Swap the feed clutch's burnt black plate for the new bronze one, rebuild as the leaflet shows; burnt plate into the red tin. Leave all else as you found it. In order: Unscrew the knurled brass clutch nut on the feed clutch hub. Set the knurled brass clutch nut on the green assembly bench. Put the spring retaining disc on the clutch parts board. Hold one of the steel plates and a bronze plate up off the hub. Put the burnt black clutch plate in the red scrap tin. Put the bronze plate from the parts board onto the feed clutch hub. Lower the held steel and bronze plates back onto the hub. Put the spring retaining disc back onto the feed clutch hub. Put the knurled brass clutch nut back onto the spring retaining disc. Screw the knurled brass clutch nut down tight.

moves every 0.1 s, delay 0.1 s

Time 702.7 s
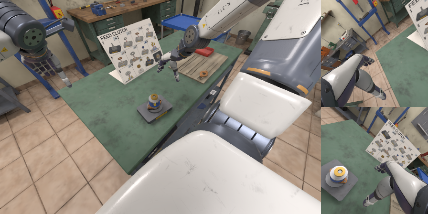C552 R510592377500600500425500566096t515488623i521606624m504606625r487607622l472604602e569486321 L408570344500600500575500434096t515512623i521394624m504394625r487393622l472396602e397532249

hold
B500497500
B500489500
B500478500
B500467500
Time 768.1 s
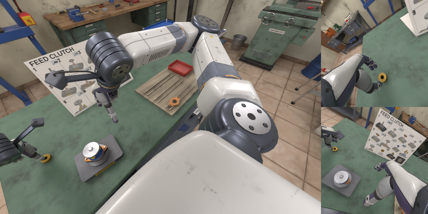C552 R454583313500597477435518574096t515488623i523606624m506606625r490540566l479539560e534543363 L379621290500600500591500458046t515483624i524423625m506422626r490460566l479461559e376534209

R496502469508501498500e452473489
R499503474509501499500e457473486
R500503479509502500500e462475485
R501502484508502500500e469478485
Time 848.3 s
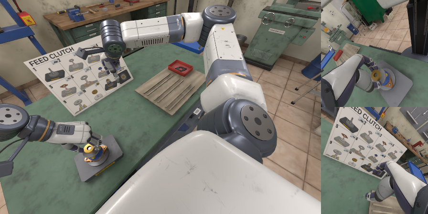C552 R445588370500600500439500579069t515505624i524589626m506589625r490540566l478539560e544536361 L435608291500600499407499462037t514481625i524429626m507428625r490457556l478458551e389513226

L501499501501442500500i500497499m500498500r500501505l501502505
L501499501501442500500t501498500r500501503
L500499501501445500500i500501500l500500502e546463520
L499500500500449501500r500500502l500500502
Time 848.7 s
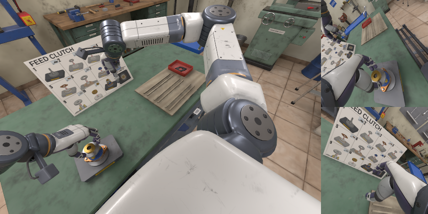C552 R445588370500600500439500579069t515505624i524589626m506589625r490540566l478539560e544536361 L436608292501600500463500407042t515482625i524424625m507425625r490460562l479461556e401496225

L498501499500449501500r500500502e547479528
L498500499500448501500r500500502e539488527
L499500500500447501500r500500502l500500502e521501524
L499500500500444501500r500500502e501516523
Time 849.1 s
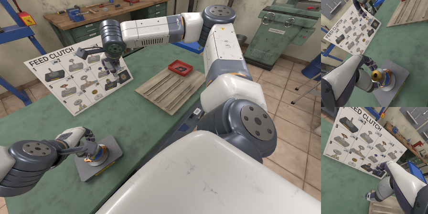C552 R445588370500600500439500579069t515505624i524589626m506589625r490540566l478539560e543536361 L435608292501600501533500406042t515482625i524425625m507425625r490460564l478461558e418488235

L500501499499443501500r500500502e484532524
L500501498499442500500l501500501e473546526
L501501498499442500500e469557527
L501501499499442500500e469566525
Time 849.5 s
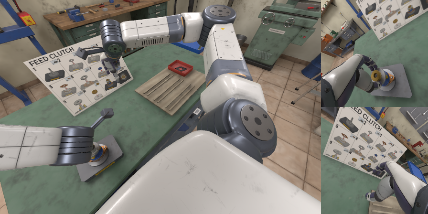C552 R445588370500600500439500579069t515505624i524589626m506589625r490540566l478539560e544536361 L435608292500600501591501458042t515482625i524425625m507425625r490460566l479461560e413499244

L501501499499446500500t500494500i500504500m500505500e474569521
L500501499499454500500e481558514
L500501499499467500500t500494499i500505500m500505500e490540509
L501501499499483500500t500495499i500504500m500505500
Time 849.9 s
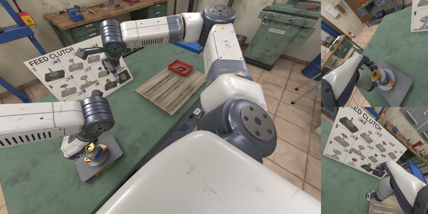C552 R445588370500600500439500579069t515505624i524589626m506589625r490540566l478539560e544536361 L435608291500600500596500527033t515477625i524429625m507429625r490460566l479461560e403524252

Lt500499500i500504500m500505500
Lt500498500i500501500m500501500
L500500500t501492498i499503499m499504498r500500499l500500499
L500500500500502500500t502485496i499506498m499507497r500500497l500500497
L500500500500512500500t502482495i499508498m499508497
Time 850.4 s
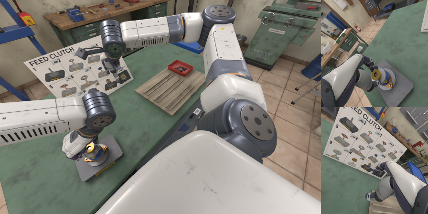C552 R445588370500600500439500579069t515505624i524589626m506589625r490540566l478539560e544536361 L435608291499600500594501535031t515476625i524431625m506431626r490460566l479461560e402528253

L500500500500526500500m500509497r500500497l501500497
L500500500500541499500r500500497l501499498
L499500500500551499500i499508498r500500497l501499498
L499500500500556500500t500484496r500500497l500500498e480484469
